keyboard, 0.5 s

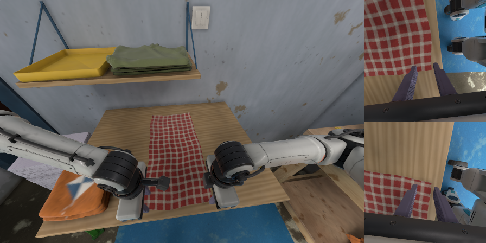R 104 490 146, -1 100 5, 11 5 -99, 41. L -127 490 121, 0 100 4, 10 4 -99, 40. Base. Head -6 43. Camera 1379, 0 68 73, 100 0 0

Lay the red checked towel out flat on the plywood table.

R> a3 f26 s5 k1 L> a3 f26 s4
